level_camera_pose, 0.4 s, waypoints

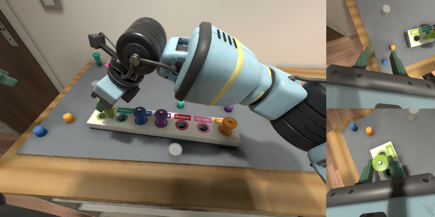R -157 254 269, -59 78 18, 33 3 94, 35. L -391 187 287, 28 87 41, 82 1 -57, 49. Base. Head 10 46. Camera 367, 0 72 69, 100 0 0
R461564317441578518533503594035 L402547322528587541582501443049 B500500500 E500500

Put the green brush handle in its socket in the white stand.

R453565320440578519533503594025 L402547322529586541582500442050 B499500500 E500499
